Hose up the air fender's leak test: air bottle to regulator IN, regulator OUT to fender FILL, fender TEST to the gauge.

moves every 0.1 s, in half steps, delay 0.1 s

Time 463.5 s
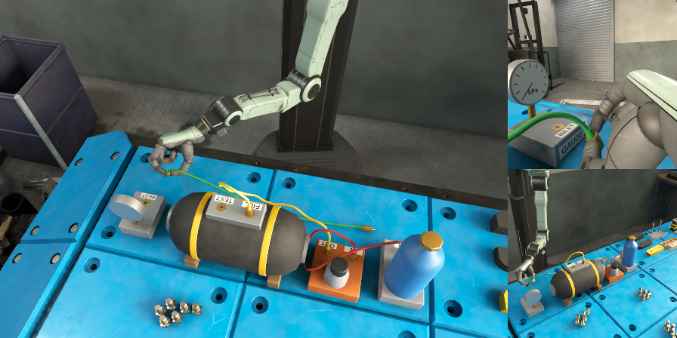C553 R427729422469566431407466510003t521540629i526570631m508554575r486552567e533728518

R493490482467532477500
R489490476467532477500t505517491i501485492
R485494473471530477500t505518490i502484491
R481496471475526481500
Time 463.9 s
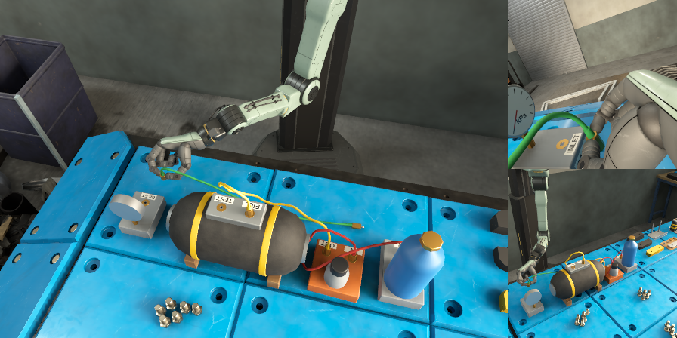C553 R425726417461554425408487538003t523540629i524570630m508554575r486552567e532727513

R479500471484516487500t503516492i503486493
R479504473492508494500t502515493i502488494
R483504481496504498500t502510495i501492496m500500499
R488502490t502509496i501493497
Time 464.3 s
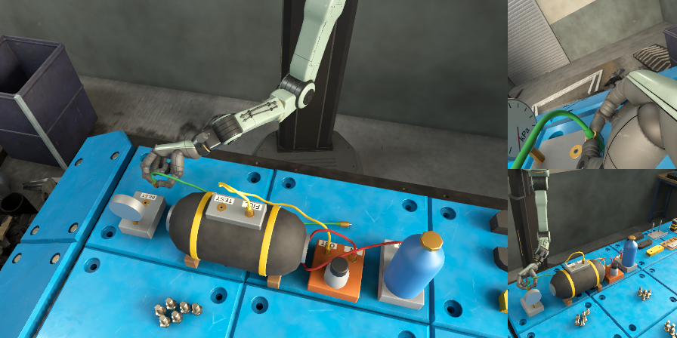C553 R420726411457548424413500549003t523540629i524570631m508554575r486552567e527724506

R494502496i501493497m501500500
Rm500500501
hold
hold
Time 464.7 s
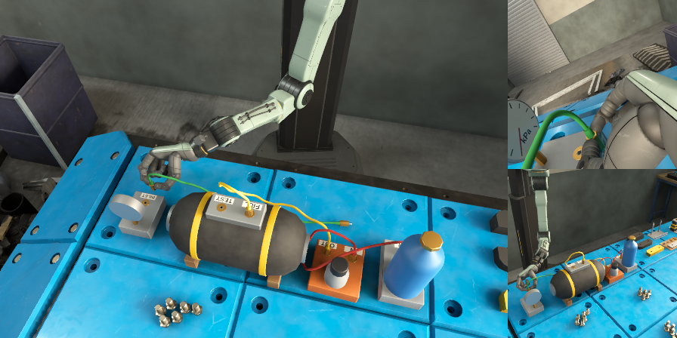C553 R419727410457548424413500549003t523540629i524570631m508554575r486552567e525723504

R498500494
R492502488498500502500
R487502478498500506500
R483504471498500508500
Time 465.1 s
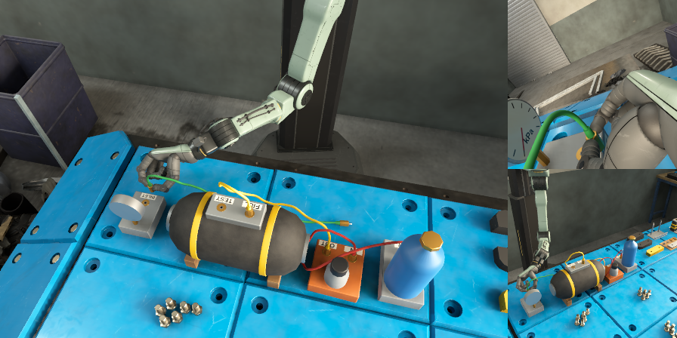C553 R417727408456547423413499549003t523540629i524570631m508554575r486552567e525723503

R483504471498500506500t502511495i501491496
R485504473498500504500t502512494i502489495
R489504482t502514493i502488493
R492502488t502510496i501491496
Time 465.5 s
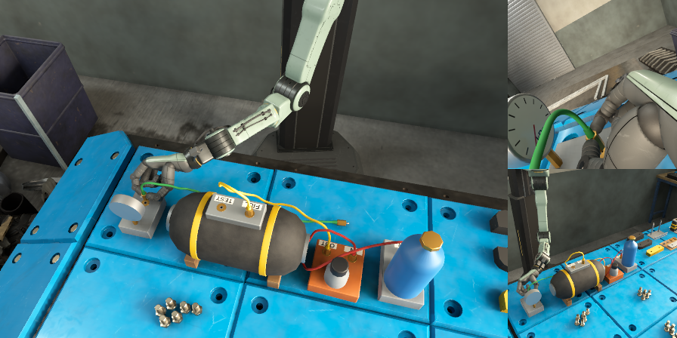C553 R414728402454544423413496549003t523540629i524570631m508554575r486552567e522721499

Rt502509496i501493496
hold
hold
R500502500
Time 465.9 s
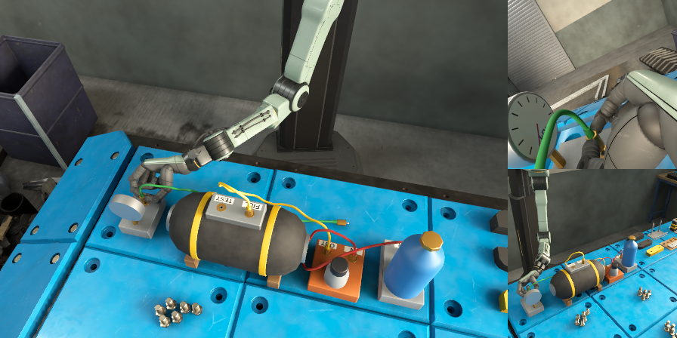C553 R413728401454544423413496549003t523540629i524570631m508554575r486552567e521720498

R498504500
R500506500
R500508502
R500508500
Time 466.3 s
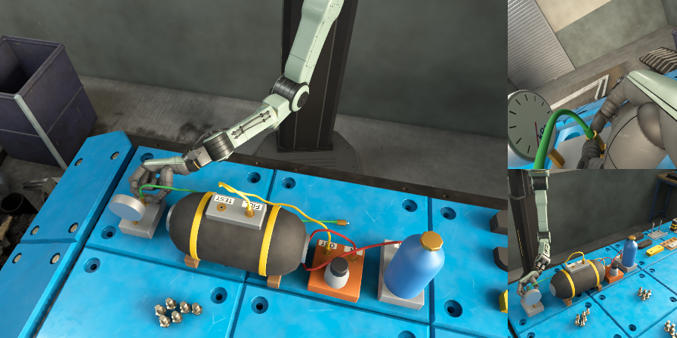C553 R413729401454544423413496549003t523540629i524570630m508554575r486552567e521720498

R500508500t502510496i502492497
Rt502511495i502490496
Rt501513494i502488495
Rt501515493i502487493
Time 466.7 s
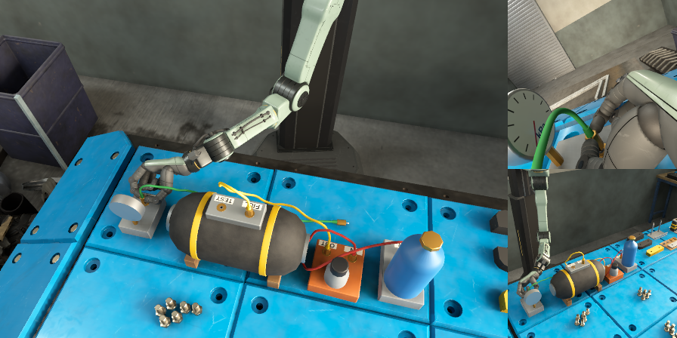C553 R413730401454544423413496549003t524540629i525570631m508554575r486552567e521720498

Rt502517492i503485492
R500506500502502500500t503521489i504481489r500500501
R500508500502508500500t503526485i504477485
R500510500500514500500t503527484i502476484
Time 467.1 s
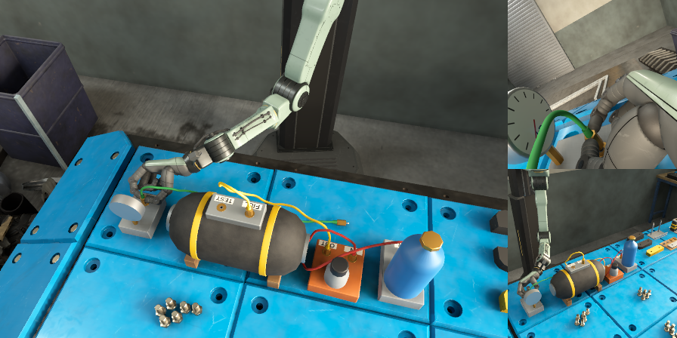C553 R413730401453544424414495550002t524540629i526570631m508554575r486552567e521720498

R502514500500514500500t504528483i505475483
R502516498
R500518498500494498500t503528483
R500520500502482498500
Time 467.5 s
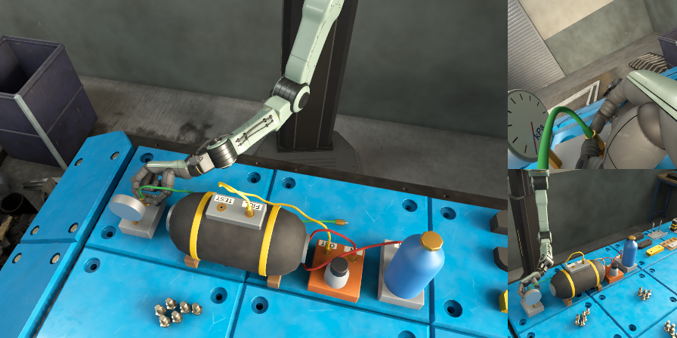C553 R413730401448544427417495556002t524541629i524570631m508554575r486552568e521719495

R500522502502474498500
R500522502500476498500
R504524500500496498500
R504526500502516498500
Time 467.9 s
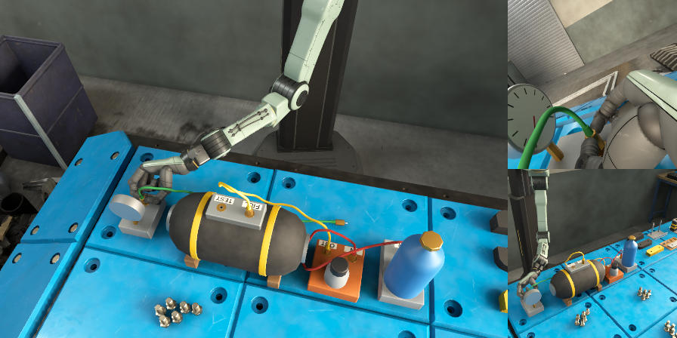C553 R413731401460543419410495542002t525541629i524570631m508554575r486552568e521720499

R506526498502526498500
R506524498502524498500
R504520500502504498500
R502522500502484498500
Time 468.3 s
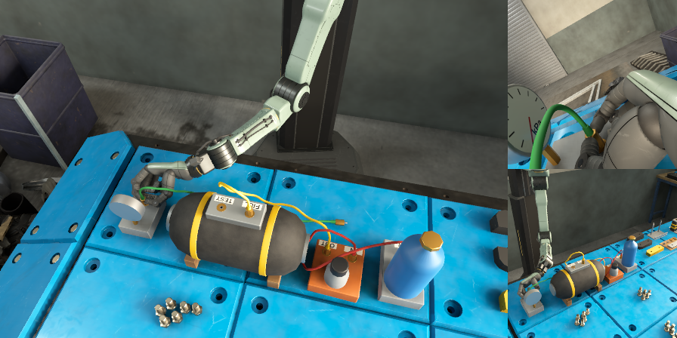C553 R413732401449544426417495555002t525541628i524570631m508554575r486552568e521719495

R500522500502476498500t501526484
R502522500502478498500
R504522500500496496500
R504522500500514496500
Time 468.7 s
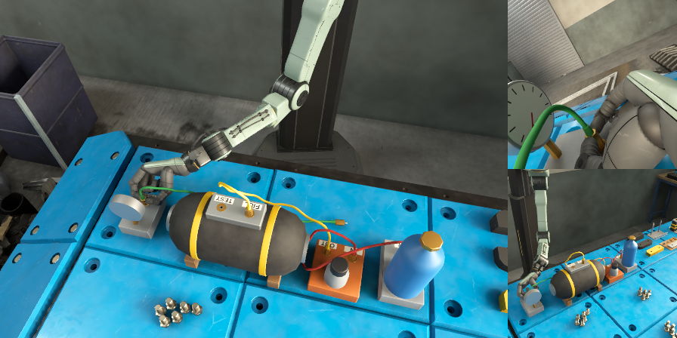C553 R413732401459543420410495543002t525541629i524570631m508554575r486552568e521720499

R504522498502514498500
hold
hold
R502516500
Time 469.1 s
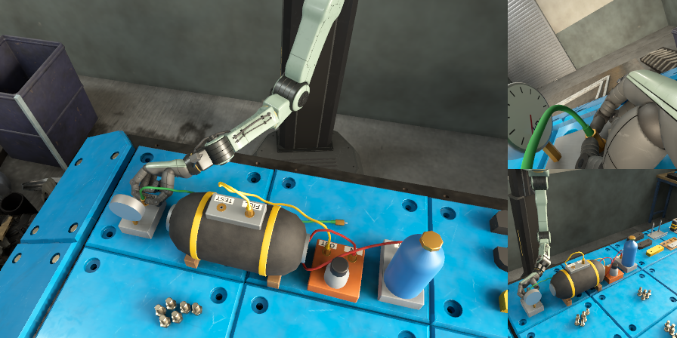C553 R413732401454543422413495549002t525541628i524570631m508554575r486552568e521720498

R502508500
R500500500
R500496500
R500494500
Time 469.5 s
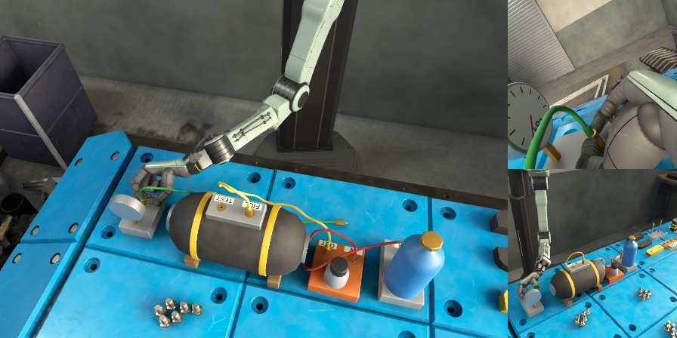C553 R413732401454544423413495549002t524541629i524570631m508554575r486552568e521720498

Rt501523487i505477484r500500499
Rt500519490i504480487m500500499r500501498
Rr500500499
Rt501521488i504478485
